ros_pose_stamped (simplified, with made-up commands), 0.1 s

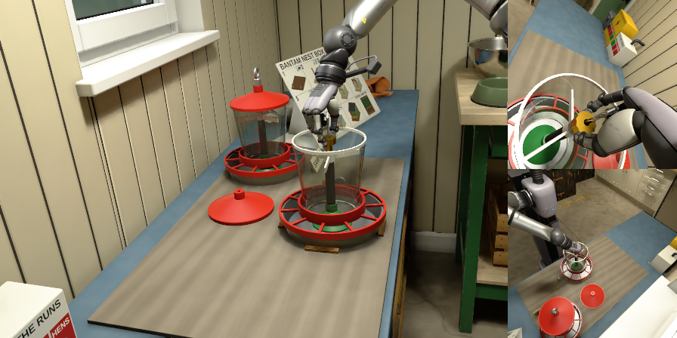R 457 -31 213, -15 2 -99, 54 84 -7, 11, tips 12 24 104, 21 58 106, 5 38 53, -8 37 47. Base. Camera 256 930 569, 33 -86 -39, -94 -32 -10
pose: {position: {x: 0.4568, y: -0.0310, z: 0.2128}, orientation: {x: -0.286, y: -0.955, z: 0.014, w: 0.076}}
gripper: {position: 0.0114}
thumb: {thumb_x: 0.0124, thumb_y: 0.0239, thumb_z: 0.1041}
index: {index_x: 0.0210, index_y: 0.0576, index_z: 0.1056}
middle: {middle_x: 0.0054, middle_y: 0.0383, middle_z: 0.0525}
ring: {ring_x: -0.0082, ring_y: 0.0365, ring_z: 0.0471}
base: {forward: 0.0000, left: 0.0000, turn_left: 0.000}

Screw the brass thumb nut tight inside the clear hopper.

pose: {position: {x: 0.4553, y: -0.0300, z: 0.2129}, orientation: {x: -0.286, y: -0.955, z: 0.013, w: 0.073}}
gripper: {position: 0.0000}
thumb: {thumb_x: 0.0183, thumb_y: 0.0505, thumb_z: 0.0927}
index: {index_x: 0.0170, index_y: 0.0316, index_z: 0.0946}
ring: {ring_x: -0.0082, ring_y: 0.0361, ring_z: 0.0471}
base: {forward: -0.0001, left: 0.0001, turn_left: 0.000}
